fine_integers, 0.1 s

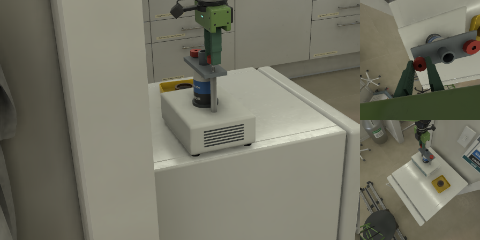R 1003 -39 208, 0 0 -100, -26 -97 0, 27. Base. Camera 1713 962 627, -47 -78 -42, -84 54 -4
100308,-3882,20750,31107,-4081,-27,2665,0,0,0

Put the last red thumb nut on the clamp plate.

100296,-3893,20571,31108,-4096,-32,1780,1,15,-1
